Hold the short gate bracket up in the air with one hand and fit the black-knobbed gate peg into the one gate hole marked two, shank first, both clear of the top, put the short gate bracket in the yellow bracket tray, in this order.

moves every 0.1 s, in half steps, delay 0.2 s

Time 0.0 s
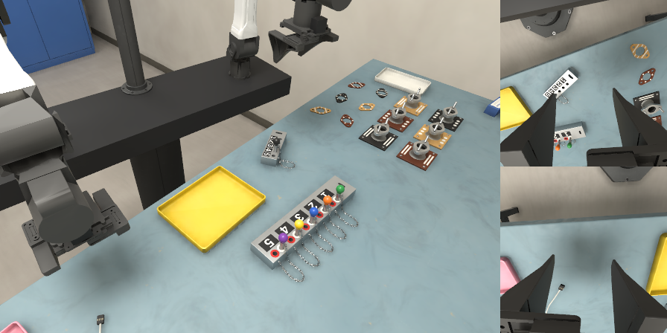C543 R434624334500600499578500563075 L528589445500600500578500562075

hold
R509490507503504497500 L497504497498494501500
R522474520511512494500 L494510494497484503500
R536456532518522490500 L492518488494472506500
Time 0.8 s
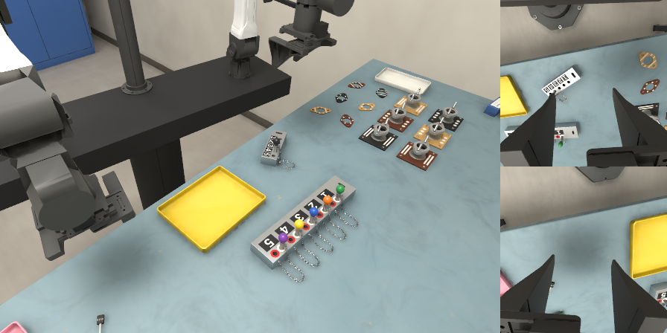C543 R442614341509599512587486548075 L526593442497600495562506578075

R549440542528530490500 L489522481493460509500
R548444541529530492500 L489522481493460511500
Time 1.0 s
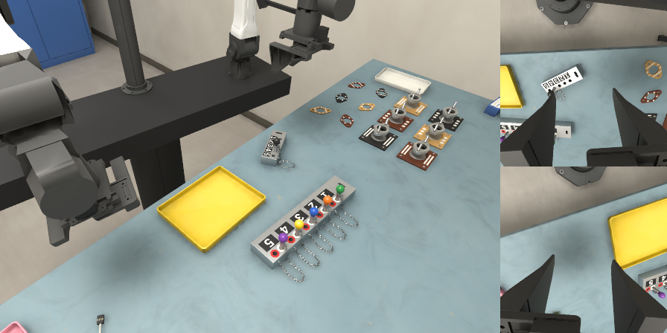C543 R447608345514597520590479538075 L525596440494600492551510585075

R547446539530530494500 L491522480493458511500
R547452539532530495500 L493522481493458511500
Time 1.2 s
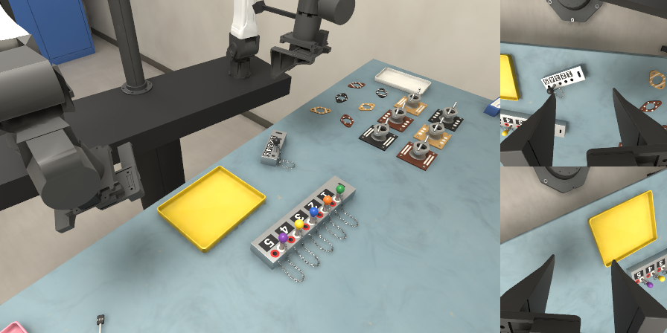C543 R451602349519594527593473527075 L524598438492599489539513591075

R547456537532530495500 L493520481494460513500
R545464533533528497500 L493520481494460513500
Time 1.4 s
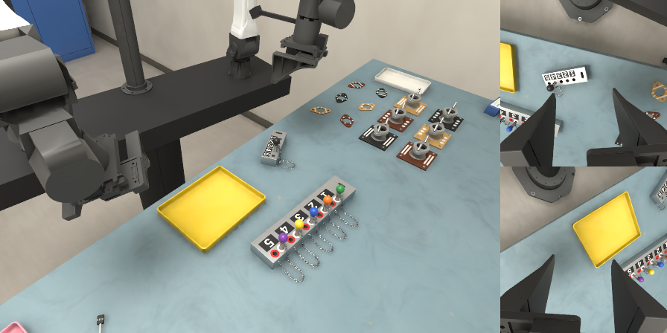C543 R456598352524591534594470515075 L523600437491599486526516595075

R545470531531528498500 L493520481494460513500
R544476529534528499500 L494518483494460515500
